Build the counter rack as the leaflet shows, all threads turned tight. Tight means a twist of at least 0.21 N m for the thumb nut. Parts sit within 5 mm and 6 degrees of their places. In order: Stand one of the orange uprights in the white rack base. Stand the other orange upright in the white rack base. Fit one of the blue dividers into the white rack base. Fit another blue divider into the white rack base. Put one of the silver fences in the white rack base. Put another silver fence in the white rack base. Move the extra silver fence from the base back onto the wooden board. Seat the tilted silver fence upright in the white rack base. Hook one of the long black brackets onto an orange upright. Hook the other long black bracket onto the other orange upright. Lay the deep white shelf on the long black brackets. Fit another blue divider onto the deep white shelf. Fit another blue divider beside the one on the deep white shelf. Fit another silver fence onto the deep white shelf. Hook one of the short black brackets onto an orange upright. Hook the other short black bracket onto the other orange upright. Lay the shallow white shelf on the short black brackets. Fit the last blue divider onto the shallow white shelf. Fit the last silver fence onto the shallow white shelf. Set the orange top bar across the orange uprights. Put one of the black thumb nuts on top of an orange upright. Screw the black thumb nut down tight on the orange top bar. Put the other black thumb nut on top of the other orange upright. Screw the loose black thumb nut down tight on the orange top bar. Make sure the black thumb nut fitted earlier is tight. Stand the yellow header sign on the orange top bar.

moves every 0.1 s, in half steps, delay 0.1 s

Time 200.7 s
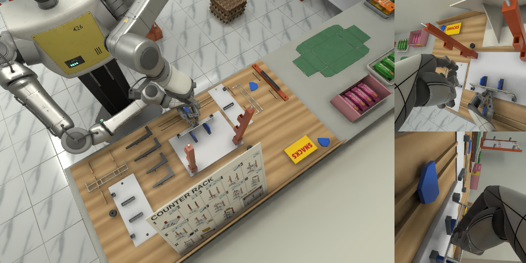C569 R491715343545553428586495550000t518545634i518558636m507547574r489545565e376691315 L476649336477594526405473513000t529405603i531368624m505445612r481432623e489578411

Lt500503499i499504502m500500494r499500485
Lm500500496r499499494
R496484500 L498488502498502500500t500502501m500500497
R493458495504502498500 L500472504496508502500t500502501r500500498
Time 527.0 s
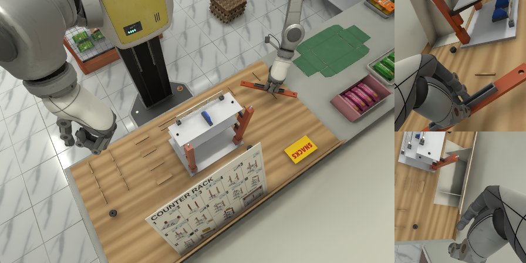C569 R438599279445576465583555490014t515530634i517572635m507547581r489543571e366542334 L574704381500600500527500596005t517461634i524440636m507440634r489441631e581597470

L478468459498462500500t505467485
L480464462500462500500t505467485
L482460464500462498500t504467485e491462455
L484458468500462498500t504467485i500520491e493474471
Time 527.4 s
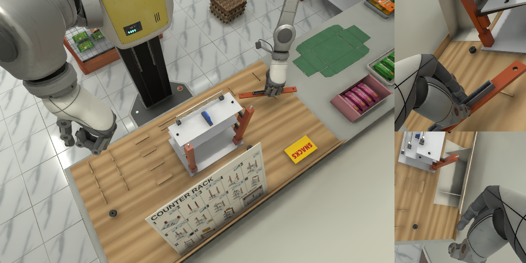C569 R438599279445576465583555490014t515530634i517572635m507547581r489543571e366542334 L571699373500600499502501600005t517461634i522439636m507440634r489442631e580589462

L483458474500462498500t504467485e495480477
L486454478500462498500t504467485e494484481
L488452479500462500500t504467484m499508496r500506498e497492488
L490454483500466500500t504467485e499494492
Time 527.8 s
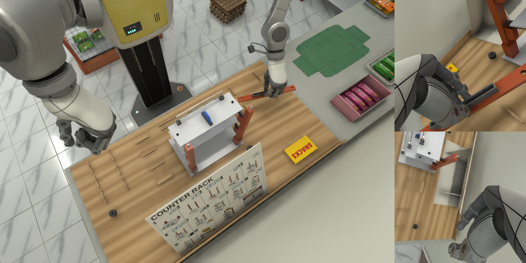C569 R438599279445576465583555490014t515530634i517572635m507547581r489543571e365542334 L568689366500600500470500595005t517462634i528441635m507440635r489439632e578584458

L491456487500470498500t504467485e499496490
L491448489500476498500t504467484r501507497e498496498
L491430487500484500500t505467484e497494510
L491410489500492500500t505467484e492480517
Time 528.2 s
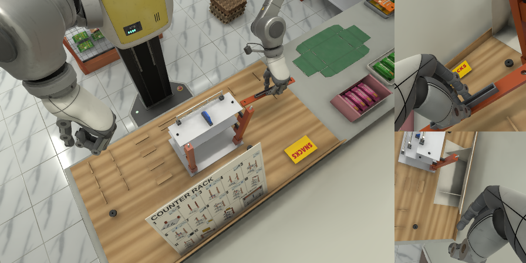C569 R438599279445576465583555490014t515530634i517572635m507547581r489543571e365542334 L566680362500600500449500586005t516462634i528442635m506440635r489439632e578583457

L493394493t505467484
L491386493t505467485i493518491
L485386488t505467485
L478390477t505466485i492518491
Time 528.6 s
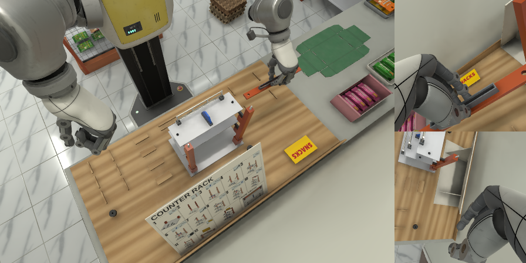C569 R438599279445576465583555490014t515530634i517572635m507547581r489543571e365542334 L565662361500600500446500584005t516462634i529442635m506440635r489439632e575576463

L470396466t505466484e475444475
L459406453t506465484e471442454
L448416442t506465484i490518491e469444438
L439432433e468450424
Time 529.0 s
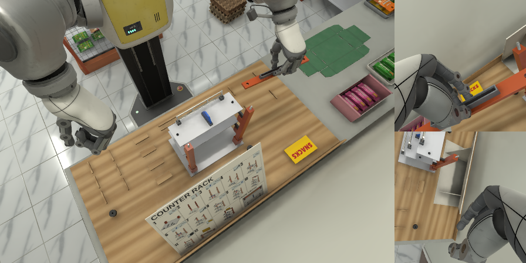C569 R438599279445576465583555490014t515530634i517572635m507547581r489543571e366542334 L560640355500600500446500584005t516463634i531444634m506440634r490439632e570565460

L432446426e466454412
L428460423e461462405
L426468421e457470404
L425474419e455476404
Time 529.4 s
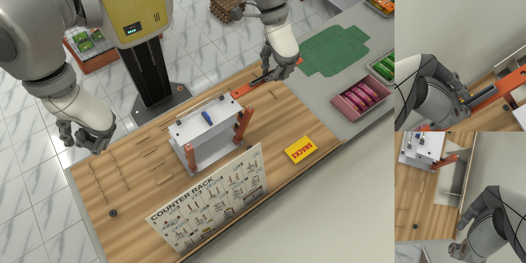C569 R438599279445576465583555490014t515530634i517572635m507547581r489543571e366542334 L547627340500600500447500584005t516463634i528442635m506441634r489440631e562555443

L424480421e451480404
L424486421e448486406
L424492423e446494407
L424506429e448504411
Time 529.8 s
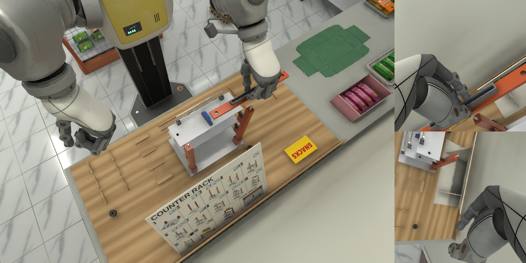C569 R438599279445576465583555490014t515530634i517572635m507547581r489543571e365542334 L532623323500600501446499584005t516463634i528442635m506441634r489440631e552550423

L428524439e453512418
L442538459
L462548484
L478548499
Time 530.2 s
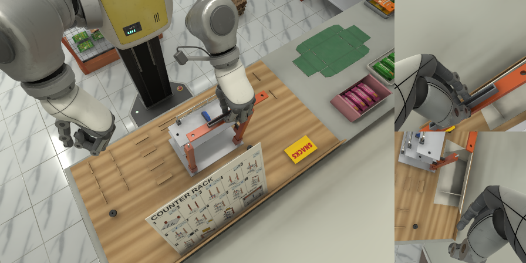C569 R437599279445576465583555490014t515530634i517572635m507547581r489543571e365542334 L516626308500600501446499584005t516463634i528442635m506441634r489440631e541552406

L489538507
L495520506498500500500
hold
L498500504
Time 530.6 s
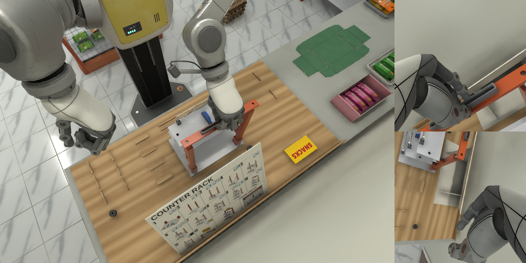C569 R438599279445576465583555490014t515530634i517572635m507547581r489543571e365542334 L511636307500600500446500584005t516463634i528442635m506441634r489440631e541555402

L500498504t508465484i493520490m500507497
hold
hold
hold
L503498506
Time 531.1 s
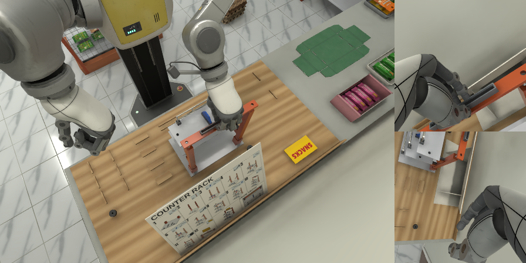C569 R437599279445576465583555490014t515530634i517572635m507547581r489543571e365542334 L511636307501600500446500584005t516462634i528442635m507440634r489440631e541555402

L505498507
hold
hold
Lt508465483
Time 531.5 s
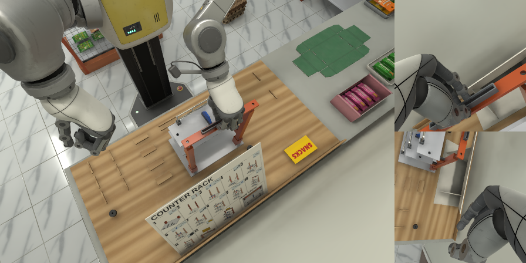C569 R437599279445576465583555490014t515530634i517572635m507547581r489543571e365542334 L512636307501600500446500584005t516462634i528442635m507440634r489440631e542555403

hold
L500500504
L499504506498498498500t509465484
L499508506498496496500t509465484
L500508504t509465484e493502491
L500510502t509465484e495504491
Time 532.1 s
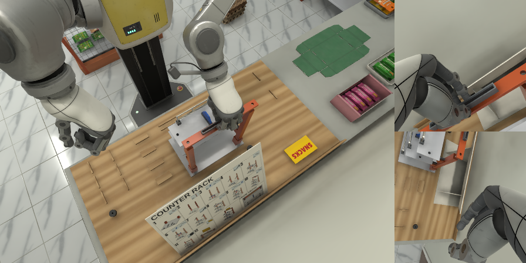C569 R437599279445576465583555490014t515530634i517572635m507547581r489543571e365542334 L512637307502600499446501584005t516462634i528442635m507440634r489440631e541556402

L500510502t509465484
L500508502t509465484
L502508504t509465484
L502508504498500500500t509465484
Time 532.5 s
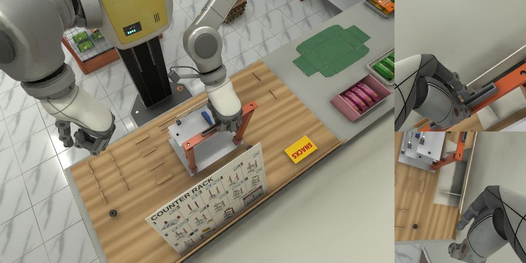C569 R437599279445576465583555490014t515530634i517572635m507547581r489543571e365542334 L511640307502600499445502583005t516462634i528442635m507440634r489440631e541556401

L502508502t509465484
L502508502t509465484
L502508502t509465484
L500508504t510465484
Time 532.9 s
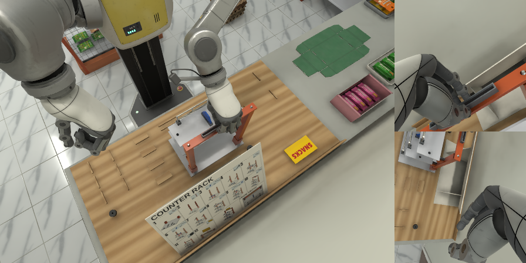C569 R437599279445576465583555490014t515530634i517572635m507547581r489543571e365542334 L512642307502600499445502583005t516462634i527442635m507440634r489440631e541558400

Lt510465484
Lt510465484
Lt510465484
Lt510465484
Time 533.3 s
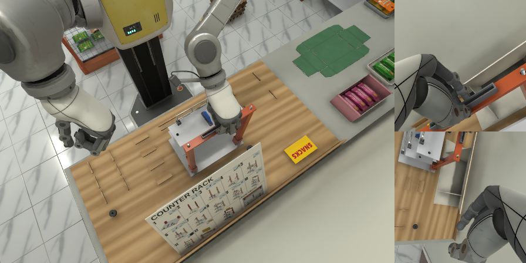C569 R437599279445576465583555490014t515530634i517572635m507547581r489543571e365542334 L512644307503600499445502584005t516462634i527442635m507440634r489440632e542558400

Lt510465484
Lt510465484
L502498502t506480493i495512495m500504498r500503499
Lt501498500i499501500m500501500r500501500
Lt500501500i501500500m500499500r500499500
Li501499500
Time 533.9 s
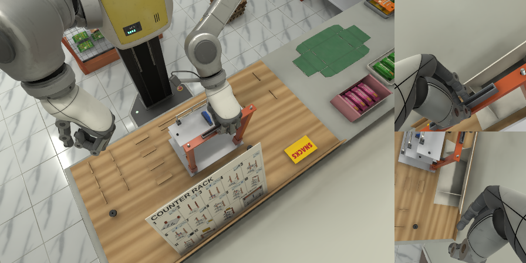C569 R437599279445576465583555490014t515530634i517572635m507547581r489543571e365542334 L512644307502600499445502584006t516463634i526441635m507440634r489440632e542559400

Lt500500499i501499499m500499499r500499500
Li500499500m500498500r500498500
Lt500503499i501495499m500495500r500495500
Lt499506500i499491500m500492501r500491500
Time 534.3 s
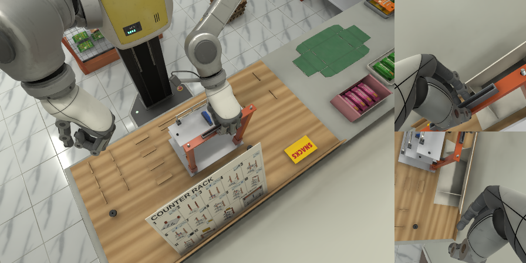C569 R437599279445576465583555490014t515530634i517572635m507547581r489543571e365542334 L512643307502600499445502583010t516465634i528440635m507439634r489439632e542559400

Lt499506500i499491500m500493501r500492500
Lt500502500i498494501m500495501
Li498498501r499498500
hold
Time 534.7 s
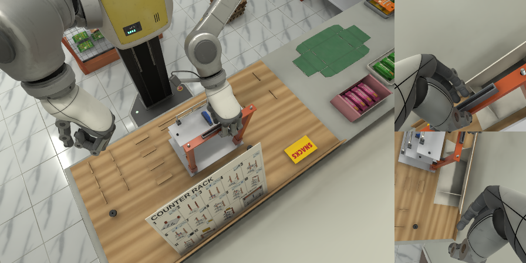C569 R437599279445576465583555490014t515530634i517572635m507547581r489543571e365542334 L512643307503600499445503583024t515471634i527431635m507431635r489430632e542559400

Li499500500
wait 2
Rt500499500i500501500
Rt498492502i500510502m499501507
Rt496478503i501523503m498511533
Rt495469500i504532500m498540550
Rt495469497i507525498m499555544
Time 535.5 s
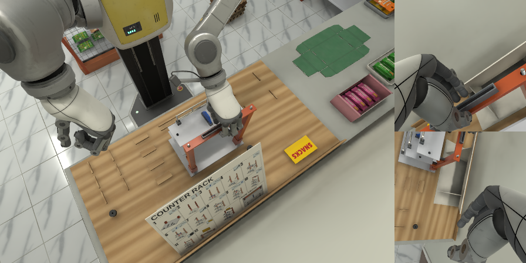C569 R437599279445576465583555490021t514525635i517579637m507547585r489543571e365542334 L512643307503600499445502583024t515470634i525430635m507430636r488429632e542559400

Ri507518496m502551521
Ri505509498m502530504
Rm501514499
Rm500506500
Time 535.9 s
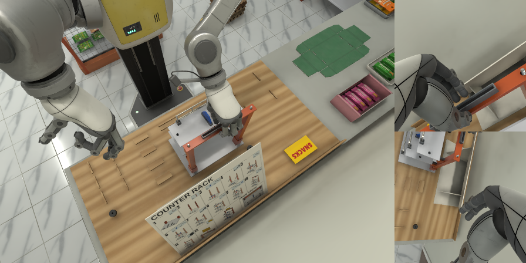C569 R437599279445576465583555490103t509491633i524612635m506607636r489543571e365542334 L512643307503600499445502583024t515470634i525430635m507430636r488429632e542559400

R498492502t501505501i501494501m500495500 L501488506500502500500
R494482497t501508501i500490501m500490500 L505464509498504496500
R489494493t502511500i500489500m500488500 L522452517495506493500
R480538484t502510500i500490500m500490500 L555458532491510489500e534486554
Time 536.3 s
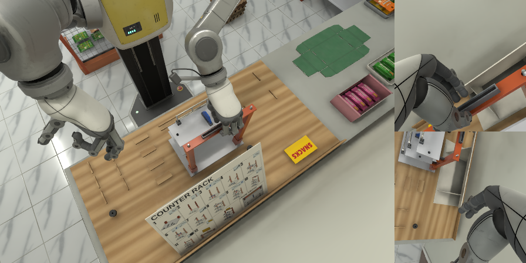C569 R437598278445576466583555490096t509495634i526607636m506606635r489543571e365542334 L512641307504600498446503584024t515470634i525430635m507430636r488429632e542557401

R474580477t502509500i500490500m500490500e480542463 L584476544489514487500e554498571
R475598475t502509500i500490500m500489500e478552459 L597494549489516487500e566514578
R475598475502498498500t502510500i500489500m500489500e478548465 L601504552489514487500e569526580
R472596477507496495500t502511500i500490500m500489500e477544471 L601508552490514485500e567534580
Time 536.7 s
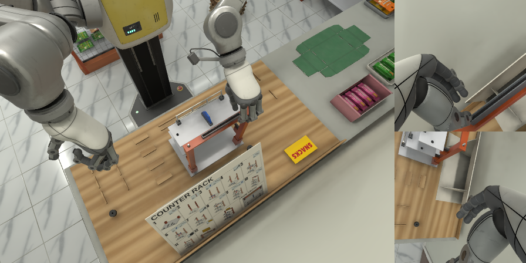C569 R432609274445576466583555490073t511505634i525595636m506595635r489543571e361549329 L525635313511599491453513588024t515470634i525430635m507430636r488429632e552556416

R472592479509492489500t502510500i500489500m500489500e473546473 L591506549491514487500e560536575
R470594478514488485500t502510500i500495500m500495500e469552474 L578508543493512489500e547534566
R468596476516486482500t500503500i500495500m500496500e471554475 L562506535493508491500
R467600472516486482500t500502500e474554477 L545504525495504493500
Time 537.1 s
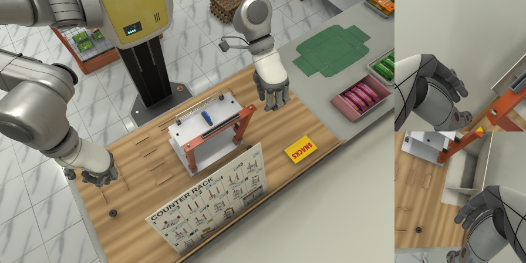C569 R427629268450581468586551496047t513518634i525582636m506581635r489543571e354559323 L546636323519597483465523591024t515470634i525430635m507430636r488429632e565563433

R469600472516486482500e483552476 L530504516498502496500
R469600472516486482500t500509499i500495499m500495499r500500498e489554475
R471598473516486482500t500502500i500499500m500499500r500500501e493554473
R469598474516486482500t500503500i500498500m500498500r500501500e499558470
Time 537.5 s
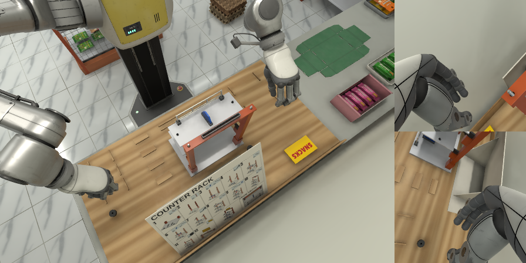C569 R421654262466591475592538513039t514523634i525578636m506578635r489543571e349570319 L555638327523595480469527591024t515470634i525430635m507430636r488429632e568566439

R469598474516486484500t500497500i500502500m500502500r500500501e506562468 L500498504
R471598475514486483500t500498500e510568467
R473598475514486481500e516574464
R472598477516484482500e520584464 L500498502
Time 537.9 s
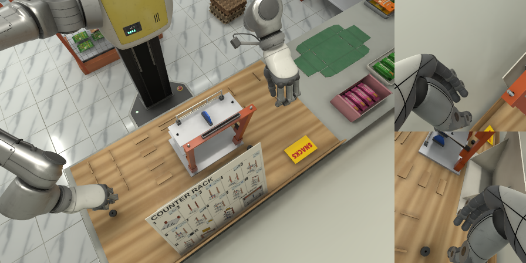C569 R415676256480597484593524526038t514524634i525577635m506578635r489543571e349583313 L555638327523595480469527591024t515470634i525430635m507430636r488429632e568566439

R474598477516484484500e528590465
R476594479514486483500e528600467
R482584484512488485500e523602474
R485574488509490489500e516602486
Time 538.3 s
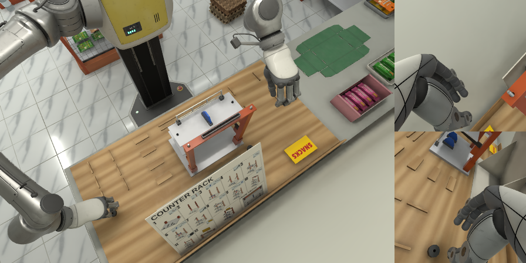C569 R410697251494600494592508538039t514523634i525578635m506578635r489543571e353601306 L555637327523595480469527591024t515470634i525430635m507430636r488429632e568566439

R491558495507494493500e513586489
R494542501e513560495 Le501504494
R500524502
hold
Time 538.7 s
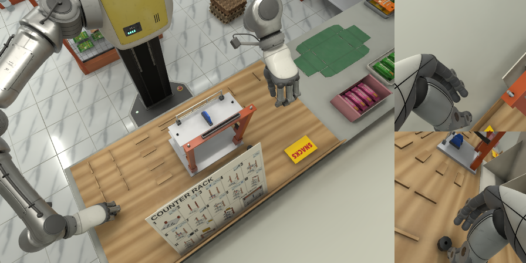C569 R408710249500600500590500543039t514523634i525578635m506578635r489543571e355618304 L554638327523595480469527591024t515470634i525430635m507430636r488429632e568566439

R502500502
hold
R500498504500500500500
hold
hold
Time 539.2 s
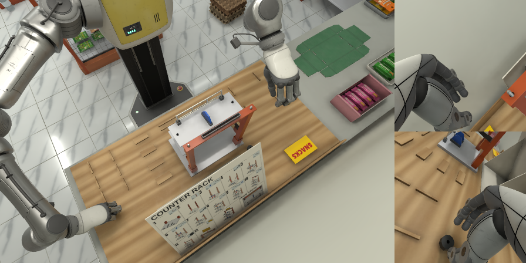C569 R408713249500600500590500543039t514523634i525578635m506578635r489543571e355619304 L554637327523595480469527591024t515470634i525430635m507430636r488429632e568566439

L500498502
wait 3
R500478502500504500500
R500460502500508500500
R502454502498512500500
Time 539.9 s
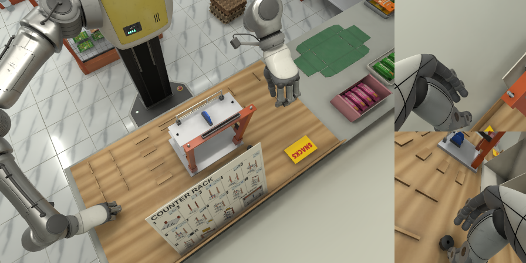C569 R408711249500600500591500542039t514523634i525578635m506578635r489543571e355618304 L554637327523595480469527591024t515470634i525430635m507430636r488429632e568566439

R504464502500516500500
R502498502500516500500
R500530502500514498500
R500538502500510498500
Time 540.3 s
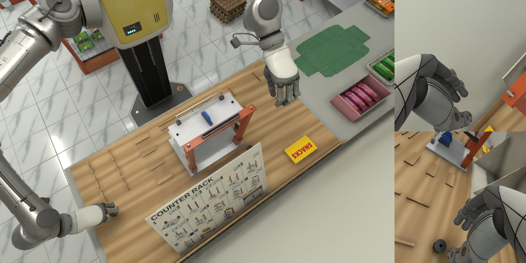C569 R408705249500600500595501532039t514523634i525578635m506578635r489543571e351614306 L554637327523595480469527591024t515470634i525430635m507430636r488429632e568566439

R500530502498506500500e511514493
R502514504498504500500
R502502504
hold
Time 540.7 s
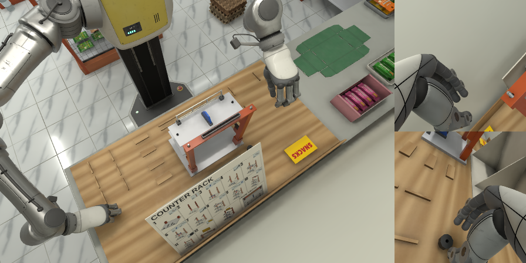C569 R408712249500600499596500527039t514523634i525578635m506578635r489543571e351616305 L554637327523595480469527591024t515470634i525430635m507430636r488429632e568566439

hold
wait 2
R502496504
R506494505
hold
